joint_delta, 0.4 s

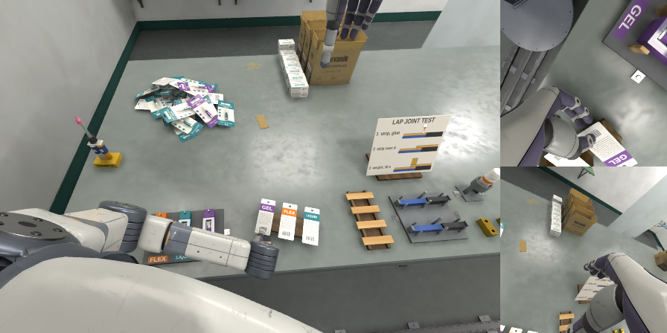R joints 115 7 -91 81 -102 86 -105, 583 68 581, 0 0 -100, 100 0 0, 96, tips 15 -12 123, 21 106 124, 4 106 125, -13 107 122, -28 104 102. L joints 23 28 -82 102 1 -79 -87, 396 110 51, 87 18 -45, 44 9 89, 14, tips 15 -32 125, 23 -61 125, 6 -61 125, -10 -40 66, -21 -39 59. Torso joints 895. Base. Camera 118 30 798, 55 24 -80, 40 -92 0

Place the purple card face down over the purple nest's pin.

L502501501498503502498490t500494500i500505500m500505500r500500500l500500500
